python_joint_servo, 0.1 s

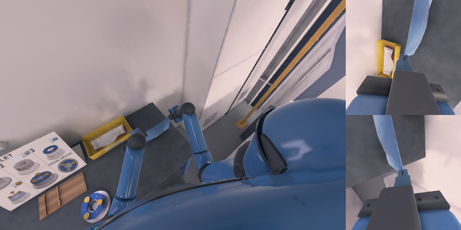R joints 6 3 114 18 -87 -109, 545 -193 220, 51 25 -82, 80 21 56, 2. L joints -34 0 118 -18 -87 -48, 486 27 221, 57 -1 -82, -80 -21 -56, 2. Torso joints 840. Base. Camera 97 -28 906, 54 -22 -81, -38 -92 0
right.servo_j([0.097, 0.048, 1.995, 0.307, -1.520, -1.895])
right.gripper.move(0.002)
left.servo_j([-0.587, -0.004, 2.053, -0.311, -1.519, -0.846])
left.gripper.move(0.002)
torso.move(0.840)
base.move(0.000, 0.000, 0.000)

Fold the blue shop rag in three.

right.servo_j([0.108, 0.021, 2.002, 0.305, -1.533, -1.905])
left.servo_j([-0.603, -0.026, 2.055, -0.292, -1.528, -0.819])
left.gripper.move(0.000)
